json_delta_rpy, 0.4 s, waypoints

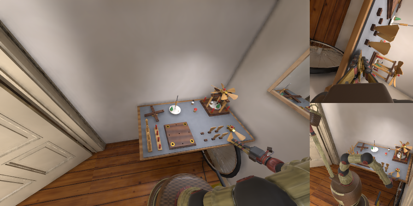R 406 -419 46, 81 29 -50, 33 48 81, 2. Base. Camera 54 187 829, 69 2 -72, 2 -100 0

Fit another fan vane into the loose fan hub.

{"arm": {"position": {"x": 1.0, "y": 1.8, "z": 0.0}, "grip": 0.00}, "base": {"forward": 0.1, "left": 0.0, "turn_left": 0.0}}
